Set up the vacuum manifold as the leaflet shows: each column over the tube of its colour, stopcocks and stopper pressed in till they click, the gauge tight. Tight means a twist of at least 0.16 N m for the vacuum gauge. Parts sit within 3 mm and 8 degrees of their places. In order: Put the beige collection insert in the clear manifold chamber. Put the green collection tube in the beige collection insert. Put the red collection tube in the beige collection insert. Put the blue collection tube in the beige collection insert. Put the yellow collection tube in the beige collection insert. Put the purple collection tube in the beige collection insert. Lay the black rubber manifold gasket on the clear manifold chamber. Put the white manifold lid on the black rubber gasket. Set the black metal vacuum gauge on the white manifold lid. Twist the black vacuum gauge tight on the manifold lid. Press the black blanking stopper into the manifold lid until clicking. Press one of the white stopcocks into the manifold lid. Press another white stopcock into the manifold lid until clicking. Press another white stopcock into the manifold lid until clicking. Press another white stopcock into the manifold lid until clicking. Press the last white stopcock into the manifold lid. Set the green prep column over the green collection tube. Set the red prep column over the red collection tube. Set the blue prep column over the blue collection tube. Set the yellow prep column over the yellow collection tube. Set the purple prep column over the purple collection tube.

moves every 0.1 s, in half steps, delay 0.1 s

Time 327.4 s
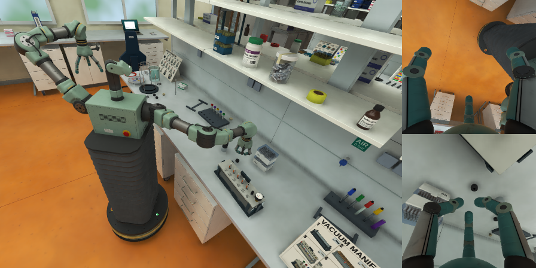C540 R589708464515597520430496571025t500480646i518510646m482510647e521644415 L321632553500600500600500491142t500582647i571459647m429459647e285583493

R496506654491444482500e551504574
R496508654491444482500e553508584
R494508653490444484500t500499500i501501500e548508588
R497506652490444484500e547512596
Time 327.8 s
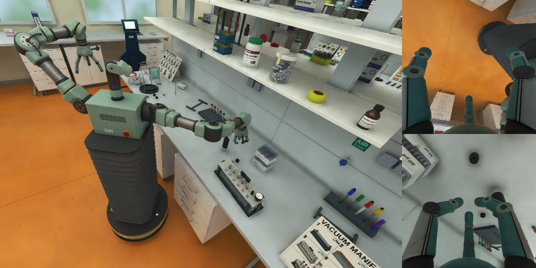C540 R589709491518596520410508543027t500479646i519511646m481511647e530645429 L321632553500600500600500491142t500582647i571459647m429459647e285583493

R497506652489444481500e545516604
R497506652489444481500e541522611
R497508652489444481500t500499500i501500500m499501500e536528618
R497506652488444483500e530536626
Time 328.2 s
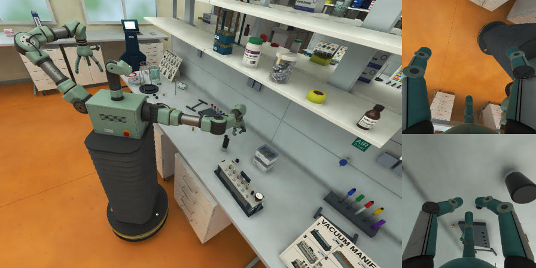C540 R589711519521596520402520509028t500478646i519511646m481511647e537648449 L321632553500600500600500491142t500582647i571459647m429459647e285583493

R495508651488444483500
R494506653488444483500
R497506652486444482500t500499500i501501500m499500500
R497506652486444482500
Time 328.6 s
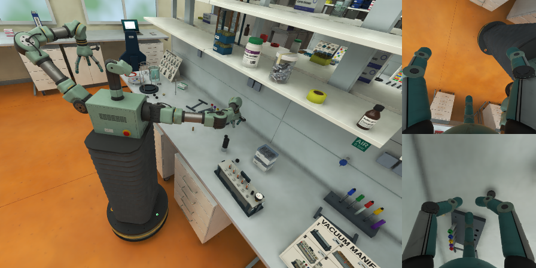C540 R589713546523595520408528474030t500477646i520511646m480512647e540655473 L321632553500600500600500491142t500582647i571459647m429459647e285583493

R496506645486446482500
R494504631488452483500
R497502607489462486500
R498500577492472489500
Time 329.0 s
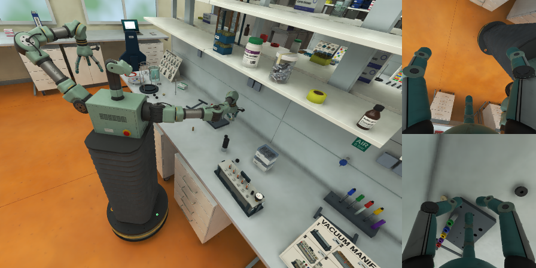C540 R589715570526595520423533446031t500476646i521512646m480512647e536660498 L321632553500600500600500491142t500582647i571459647m429459647e285583493

R498498550495482491500
R498496523498490495500
hold
hold
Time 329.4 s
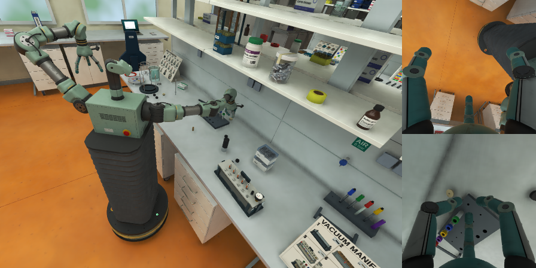C540 R589715577527594520429534439031t500476646i521512646m479512647e532661507 L321632553500600500600500491142t500582647i571459647m429459647e285583493

hold
hold
B502502500
B511508500
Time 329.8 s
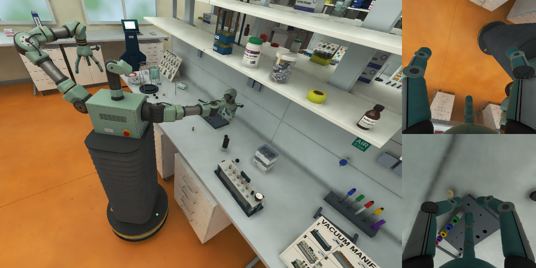C540 R589715577527594520429534439031t500476646i521512646m479512647e532661507 L321632553500600500600500491142t500582647i571459647m429459647e284583493

B523518500
B533527501
B536530501
B533527501
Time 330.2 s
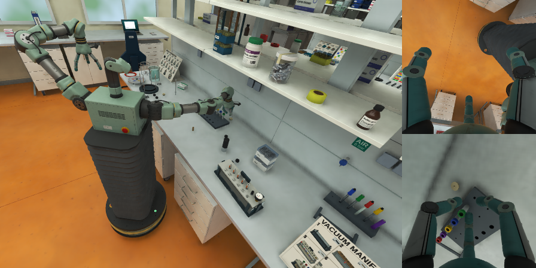C540 R580715590527594520429534439031t500476646i521512646m479512647e524660520 L312632565500600500600500491142t500582647i571459647m429459647e276583506

B523518500
hold
hold
hold
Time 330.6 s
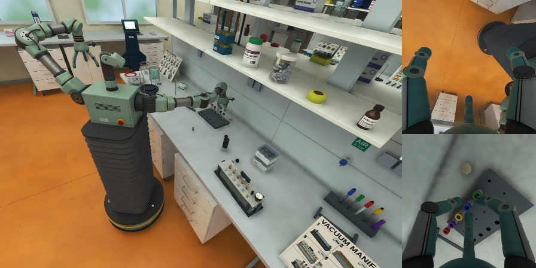C540 R575714597528594520429534438031t500476646i521512646m479512647e520660525 L307632573500600499600500491142t500582647i571459647m429459647e272583510

hold
hold
hold
hold
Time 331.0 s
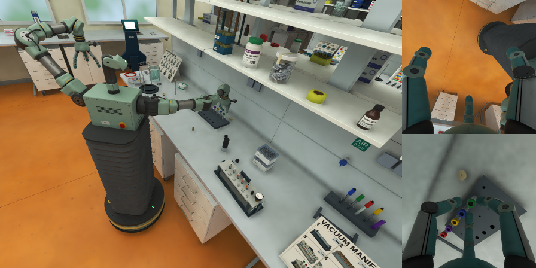C540 R576715596527594520429534439031t500476646i521512646m479512647e520661526 L309632571500600500600500491142t500582647i571459647m429459647e272583512

hold
hold
hold
hold
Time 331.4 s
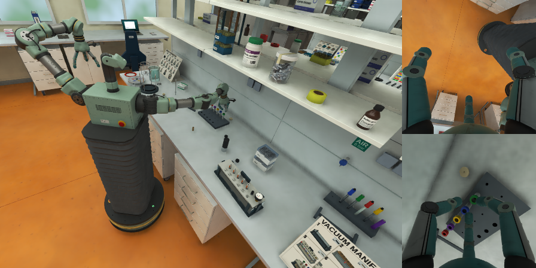C540 R576715596527594520429534439031t500476646i521512646m479512647e520661526 L309632571500600500600500491142t500582647i571459647m429459647e272583511

hold
R494508504498494499500t500499500m499501500
R492520503497488496500i501501500
R494528499495484496500
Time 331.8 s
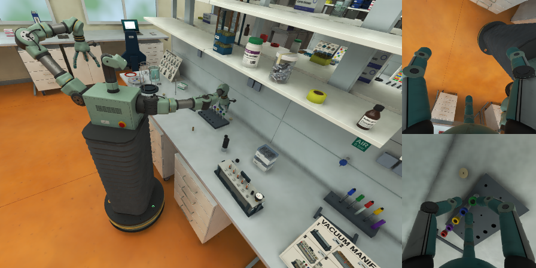C540 R576716596527594520431534436033t500476646i521512646m479512647e520661526 L309632572500600499600500491142t500582647i571459647m429459647e272583512

R495528496497484496500 L499496493
R497518496
R497508496498494499500
hold
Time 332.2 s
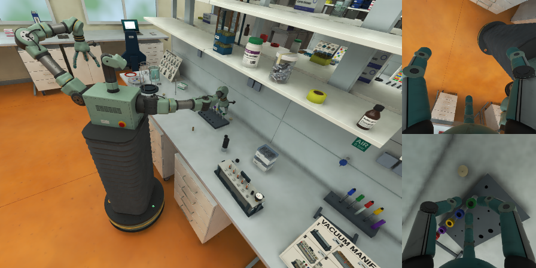C540 R576721596527594521436534431034t500475646i522513647m479512647e520663526 L309631571500600500600500491142t500582647i571459647m429459647e272583511

hold
hold
hold
hold
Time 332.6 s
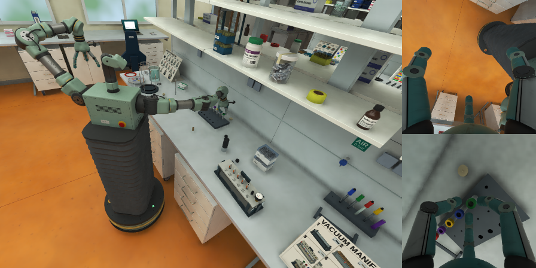C540 R576721597527594520436533430034t500475646i522513647m479512647e519663526 L309632572500600500600500491142t500582647i571459647m429459647e272583511

hold
R495494496
hold
hold
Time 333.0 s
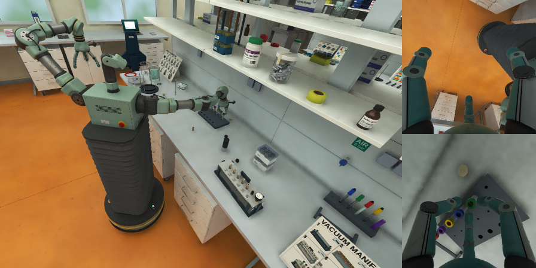C540 R576721596527594520436533430034t500475646i522513647m479512647e520663526 L309631571500600500600500491142t500582647i571459647m429459647e272583511

hold
R496514500
R496532503
R495554502
R496562500t500503500i497498500m503498500
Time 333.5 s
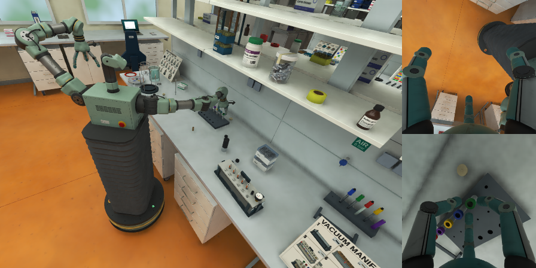C540 R575724597527594520436533430034t500475646i522513647m479512647e519666527 L309632571500600500600500491142t500582647i571459647m429459647e272583511

R496558498t500502500i496498499m504498499
R497546496t500502500i498498500m502499500
R496532498t500502500i497498499m504498499
R496518498t500506498i493496497m508495497
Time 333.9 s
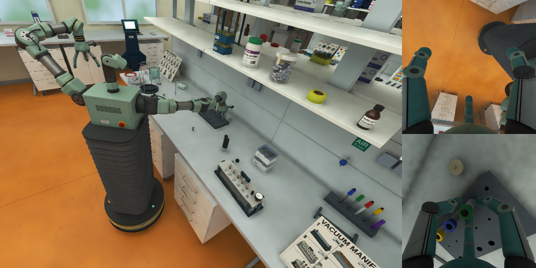C540 R575735597527594520436533430028t500478646i519511646m481511646e517670529 L309632571500600500600500491142t500582647i571459647m429459647e272583511

R496508498t500501499i498499499m502499499
Rt500499501i502501501m497502501
Rm495503502
Rt500501501i499500501m501499501
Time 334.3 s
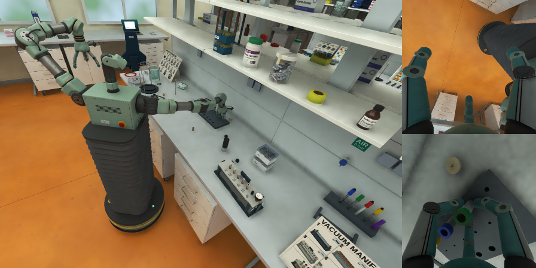C540 R575737597527594520436533430023t500479646i517510645m483510646e517671529 L309632571500600500600500491142t500582647i571459647m429459647e272583511

Rt500505500i497498501
Rt500505500m504498500
Rt500505500i496498500m504498500
Rt500504500i495497500m504498500
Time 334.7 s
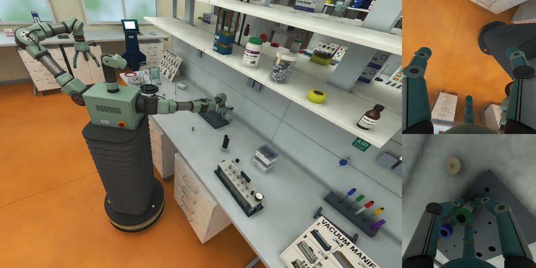C540 R575737597527594520436533430018t500484647i515509647m485508646e517671529 L309632571500600500600500491142t500582647i571459647m429459647e272583511

Rt500503499i496498498m504498498
Rt500506496i491495495m508495495
Rt500509495i488493493m512493493
hold
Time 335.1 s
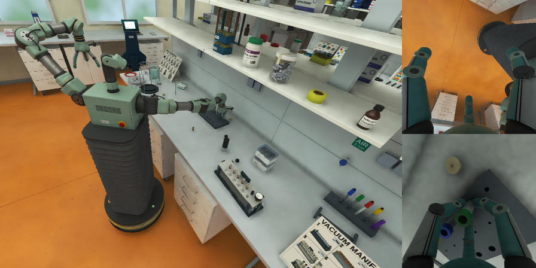C540 R575737597527594520436533430014t500486646i513508646m487507646e517671529 L309632571500600500600500491142t500582647i571459647m429459647e272583511

Rm511494494
hold
hold
R497480496
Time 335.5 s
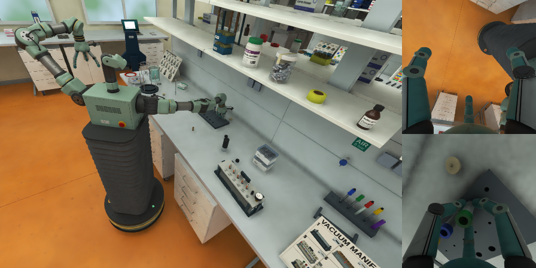C540 R575737597527594520436533430013t500486646i513508646m487507646e517671529 L309632571500600500600500491142t500582647i571459647m429459647e272583511

R497464496
R497444496503502499500
R496436494502504501500
R496442476503512504500
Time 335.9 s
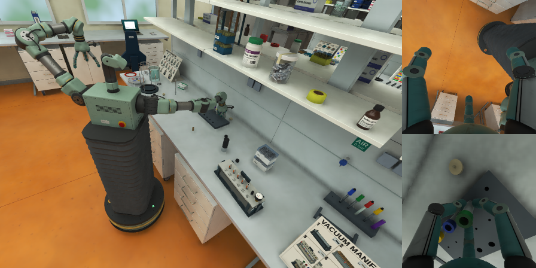C540 R575731597527594521436534431013t500486646i513508646m487507646e519667527 L309632571500600500600500491142t500582647i571459647m429459647e272583511

R496452454505524509500
R494460421506540514500
R494462395508554520500
R494464377508566524500
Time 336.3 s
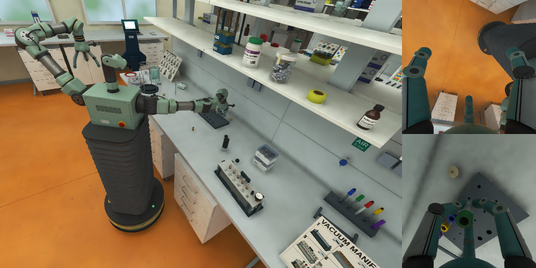C540 R575723588525595519424532444013t500486646i513507646m487507646e524663514 L309632572500600500600500491142t500582647i571459647m429459647e272583511

R493466368508572524500
R492466367506574523500
R491466364506574523500
R491468364505574522500
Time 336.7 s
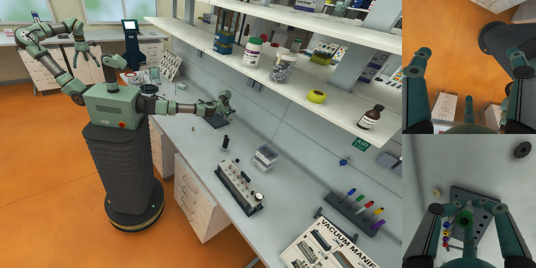C540 R574718565519597514404522483013t500486646i513507646m487507646e527657493 L309631571500600500600500491142t500582647i571459647m429459647e272583511

R493468365503574521500
R493468365501574521500
R493468365501576521500
R494468366499576520500e483468416
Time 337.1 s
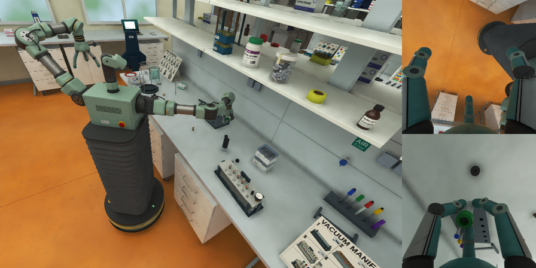C540 R573713542512599509404509528013t500486646i513507646m487507646e526648475 L309632571500600500600500491142t500582647i571459647m429459647e272583512

R494468366497576519500
R493468368497574516500
R493468365495576515500
R492468367493576514500
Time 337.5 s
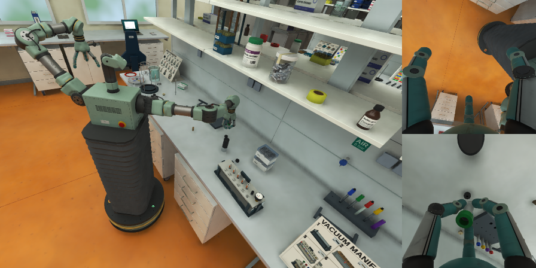C540 R572708518505600504427500568013t500486646i513507646m487507646e522643461 L309632571500600500600500491142t500582647i571459647m429459647e272583512

R493468365491576513500
R493468365489574513500e472476444
R493468365490576511500
R492470367488576510500
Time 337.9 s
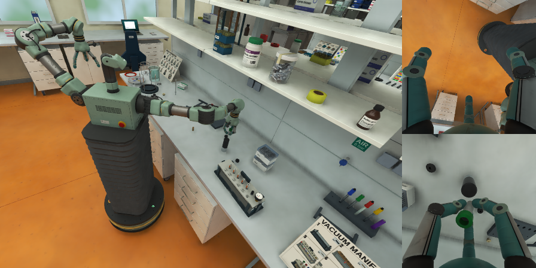C540 R571703494497600499465500594013t500486646i513507646m487507646e517638450 L309632571500600500600500491142t500582647i571459647m429459647e272583512

R493470368487576509500
R494470366485574508500
R494468366483574507500t500507497i489493493m511495494e477478473
R492468367483574507500e481480480
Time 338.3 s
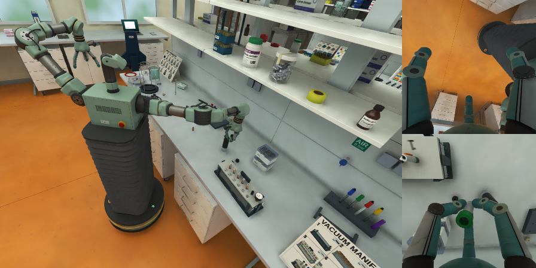C540 R570698471490599494511507599013t500486646i513507646m487507646e512633443 L309632571500600500600500491142t500582647i571459647m429459647e272583512

R492470367481574506500e485484486
R493472369480572504500e491488491
R494476375480570504500
R494486395481558502500
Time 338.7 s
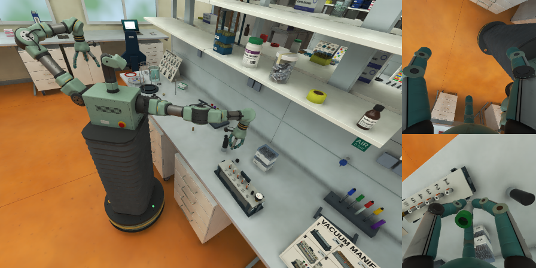C540 R569693447483598489553518583013t500486646i513507646m487507646e510631441 L309632571500600500600500491142t500582647i571459647m429459647e272583512

R495498420486544502500
R497520452491526500500
R498540477496514500500
R497548492
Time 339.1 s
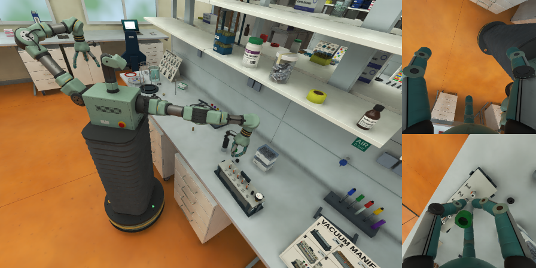C540 R568694434479597487572524565013t500486646i513507646m487507646e511634441 L309632571500600500600500491142t500582647i571459647m429459647e272583512

R497544496498500499500
R496526498
hold
hold
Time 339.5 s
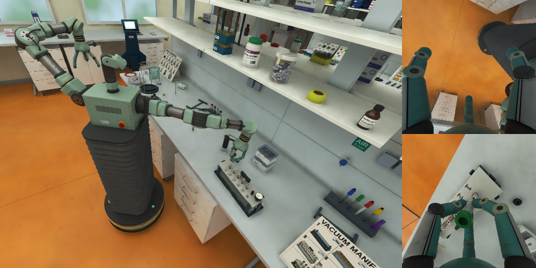C540 R568702434479597486572525564013t500486646i513507646m487507646e511637440 L309632571500600500600500491142t500582647i571459647m429459647e272583512

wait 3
R498498499
hold
hold
R498500504
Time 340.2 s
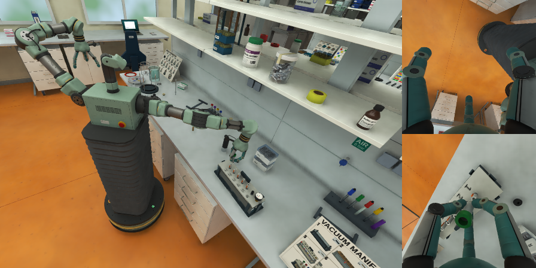C540 R568702434479597486572525565013t500486646i513507646m487507646e511637440 L309632571500600500600500491142t500582647i571459647m429459647e272583512

R497502505
R497506505
R497508501
R498512499
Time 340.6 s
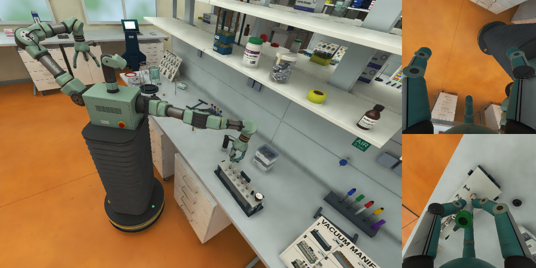C540 R568703435479597486572525565013t500486646i513507646m487507646e511638440 L309632571500600500600500491142t500582647i571459647m429459647e272583512

R498514499
R498520499
R496524498
R496524498
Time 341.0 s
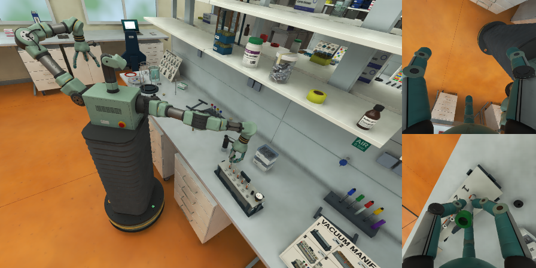C540 R568707435479597486572525565013t500486646i513507646m487507646e511640440 L309632571500600500600500491142t500582647i571459647m429459647e272583512

R498518499
R497510501
hold
hold
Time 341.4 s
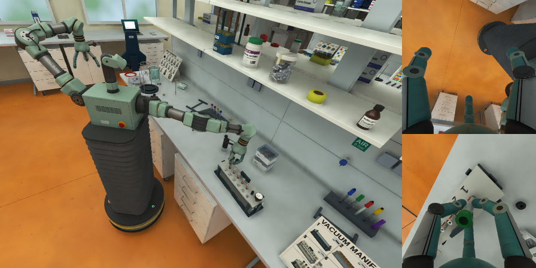C540 R568709435479597486572525565013t500486646i513507646m487507646e511641439 L309631571500600500600500491142t500582647i571459647m429459647e272583512

hold
Rt500504498i494497497m506498497
Rt500499500i500499500m501500500
Rt500498500i501501500m499501500
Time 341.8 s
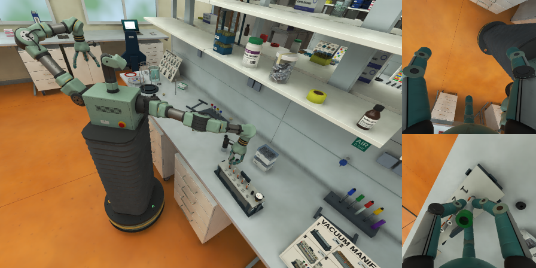C540 R568709435479597486572525565014t500485646i513508646m487507646e511641439 L309632571500600500600500491142t500582647i571459647m429459647e272583512

Rt500497500i502501500m498501500
Rt500497500i503502500m497502500
Rt500494500i505503500m495503500
hold
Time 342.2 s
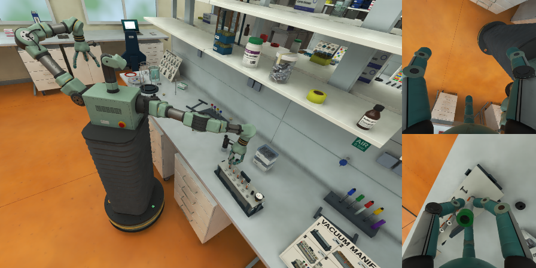C540 R568709435479597486572525565022t500481646i517510646m483509646e511641439 L309632571500600500600500491142t500582647i571459647m429459647e272583512

Ri503502500m497502500
Rt500498500
Ri501501500
R498490499
R498474499
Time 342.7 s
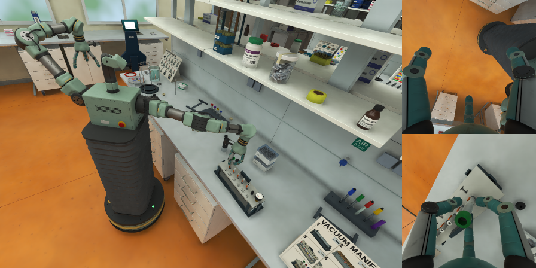C540 R568709435479597486572525565030t500477646i520512646m480511646e511641439 L309632571500600500600500491142t500582647i571459647m429459647e272583512

R496452498
R497430496
R496416498
R496412498e499456515
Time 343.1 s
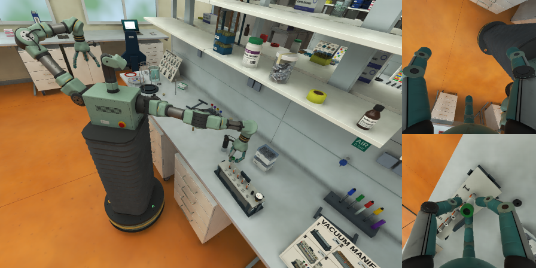C540 R568699435479597486572525565030t500477646i520512646m480511646e511635441 L309632571500600500600500491142t500582647i571459647m429459647e272583512

R496426507500496500500
R497450521503490499500
R492474547507480499500
R489492577512468497500
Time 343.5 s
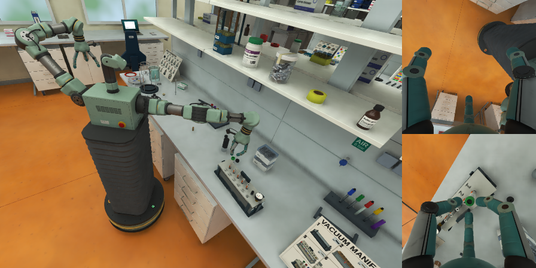C540 R568689438480597487569524569030t500477646i520512646m480511646e510629442 L309632571500600500600500491142t500582647i571459647m429459647e272583512

R487504605515458496500m499501500
R485510622516450494500e493506488
R483516634517444493500e502520492
R482518641518440491500
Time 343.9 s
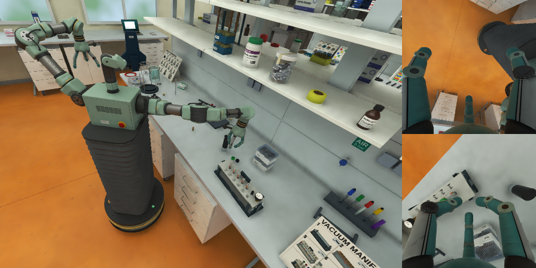C540 R566691459486599490547515587031t500477646i520512646m480512646e508629440 L309631571500600500600500491142t500582647i571459647m429459647e272583512

R483520645518438491500
R482522647518438491500
R481522649516436490500t500499500i501500500
R481522649514436489500e533536541
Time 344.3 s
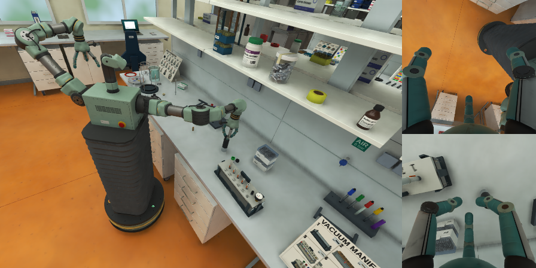C540 R564695485494600496511504599031t500476646i520512646m479512646e512633443 L309632571500600500600500491142t500582647i571459647m429459647e272583512

R481522649512436488500
R483522648511438486500
R481522649510438485500
R482522647508436484500
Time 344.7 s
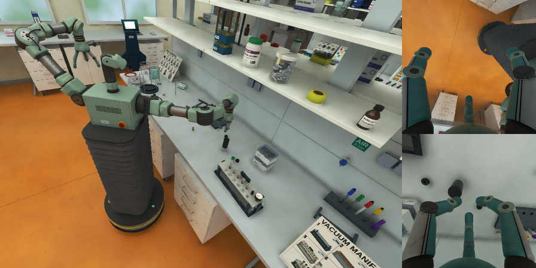C540 R561700512503600502472499596032t500476646i521512646m479512646e519639453 L309632571500600500600500491142t500582647i571459647m429459647e272583512

R481522649508436484500i501501500m499501500
R481522649506436483500e534540590
R481522649504438482500
R483522648503438479500
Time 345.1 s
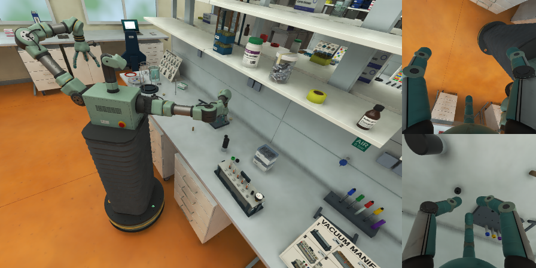C540 R558704539511599508437500578033t500476646i522513646m479513646e525645469 L309632571500600500600500491142t500582647i571459647m429459647e272583512

R483522648503438479500
R482524647502438479500
R481524649500438478500t500499500
R482522647499438475500
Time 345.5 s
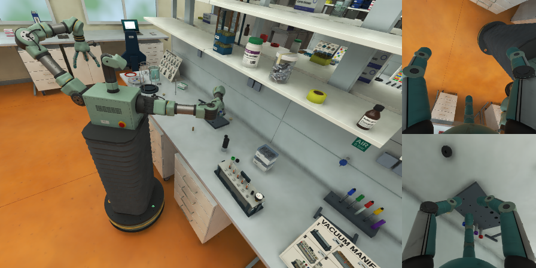C540 R556709565518597514413509549034t500475646i522513646m478513646e528654489 L309632571500600500600500491142t500582647i571459647m429459647e272583512

R482522647497438474500
R482520647495440473500e480544628
R481522649493440472500e470536630
R483520650493440472500
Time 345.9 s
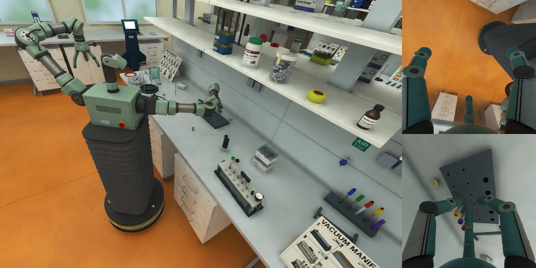C540 R553713592526594520404524514034t500475646i522513646m478513646e525662511 L309631571500600500600500491142t500582647i571459647m429459647e272583512

R483522648492442471500m499500500
R482522647490442471500
R482520636492446471500
R485516617493454474500
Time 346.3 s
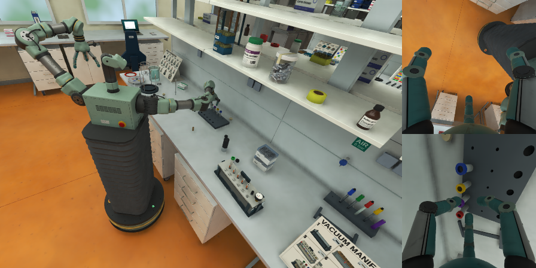C540 R551718619533591525411539478035t500475646i522513646m478513646e515666535 L309632572500600500600500491142t500582647i571459647m429459647e272583511

R489512590494464477500
R492508567495474482500e443496575
R495502542497482488500e459492556
R497498519
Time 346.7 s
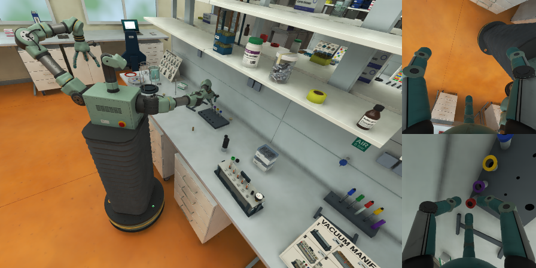C540 R549720633538588529421547460035t500475646i522513646m478513646e505666549 L309632572500600500600500491142t500582647i571459647m429459647e272583511

hold
hold
hold
hold
